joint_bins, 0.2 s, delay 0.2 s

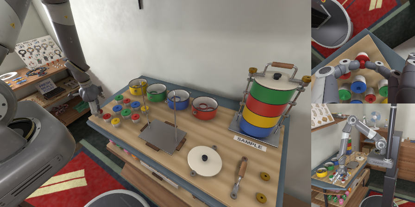R joints -21 47 21 121 -54 23 24, 392 281 59, 0 0 -100, 62 79 0, 12, tips 0 -21 158, 30 123 158, 0 14 160, -30 123 158. Torso joints 866. Base. Camera 115 -411 582, 58 52 -62, 60 -79 -11

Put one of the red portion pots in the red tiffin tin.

135 122 132 130 131 132 122 0 128 129 128 128 123 132 128 127 128 128 123 132 128 128 128 128
